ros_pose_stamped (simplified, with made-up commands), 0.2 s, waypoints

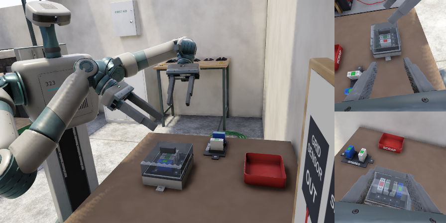R 578 105 178, 63 48 -61, 61 -79 1, 72. L 493 283 178, 37 -63 -68, -86 -51 0, 62. Base. Camera 1133 -304 442, -73 60 -33, 66 75 -8
right_pose: {position: {x: 0.5778, y: 0.1053, z: 0.1784}, orientation: {x: -0.850, y: -0.291, z: -0.417, w: 0.138}}
right_gripper: {position: 0.0716}
left_pose: {position: {x: 0.4929, y: 0.2835, z: 0.1780}, orientation: {x: 0.798, y: -0.452, z: 0.346, w: 0.196}}
left_gripper: {position: 0.0620}
base: {forward: 0.0000, left: 0.0000, turn_left: 0.000}

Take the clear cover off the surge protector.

right_pose: {position: {x: 0.5738, y: 0.1184, z: 0.1726}, orientation: {x: -0.871, y: -0.242, z: -0.412, w: 0.113}}
left_pose: {position: {x: 0.4924, y: 0.2834, z: 0.1781}, orientation: {x: 0.798, y: -0.453, z: 0.346, w: 0.198}}
base: {forward: 0.0000, left: -0.0001, turn_left: 0.000}
